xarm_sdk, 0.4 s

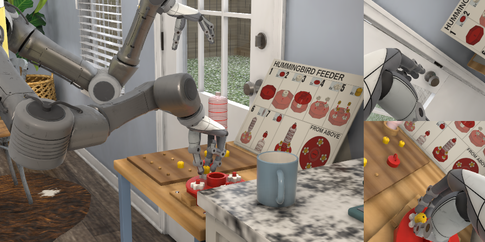R 604 -306 70, 0 0 -100, 86 51 0, 16, tips 16 33 134, 27 65 136, 7 66 135, -11 47 60. L 698 212 312, 18 27 -95, -98 3 -18, 104, tips 9 10 133, 25 -112 135, 6 -113 135, -11 -113 131. Base. Camera 280 -1519 508, 21 95 -25, 98 -22 -1
right.set_servo_cartesian([603.9, -305.5, 70.0, -180.0, -0.2, 120.4])
right.set_gripper_position(131)
right.move_thumb(15.6, 32.9, 134.3)
right.move_index(26.8, 64.5, 136.0)
right.move_middle(6.5, 65.7, 135.1)
right.move_ring(-11.5, 46.8, 60.3)
left.set_servo_cartesian([698.2, 212.2, 312.3, -169.2, 15.5, -89.0])
left.set_gripper_position(850)
left.move_thumb(8.8, 9.9, 133.1)
left.move_index(24.9, -112.5, 134.8)
left.move_middle(6.5, -112.5, 135.3)
left.move_ring(-11.4, -113.2, 131.3)
base.move(0.0, 0.0, 0.0)

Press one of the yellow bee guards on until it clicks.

right.set_servo_cartesian([605.7, -304.4, 82.2, -180.0, -0.2, 120.4])
right.set_gripper_position(298)
right.move_thumb(14.6, 24.2, 134.4)
right.move_index(25.8, 76.3, 135.4)
right.move_middle(6.6, 76.8, 135.1)
right.move_ring(-11.0, 43.7, 70.3)
left.set_servo_cartesian([698.1, 212.1, 312.4, -169.2, 15.5, -89.0])
base.move(0.0, 0.1, 0.0)
